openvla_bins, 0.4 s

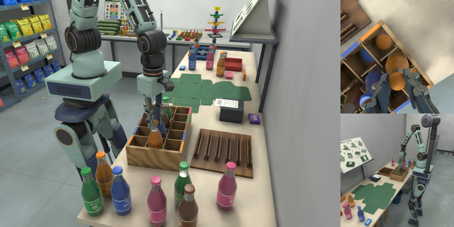R -56 28 854, -1 86 52, -57 42 -71, 26. Base. Camera 655, 0 -86 -52

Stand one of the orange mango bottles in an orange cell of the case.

128 134 131 128 128 128 25 128 128 128
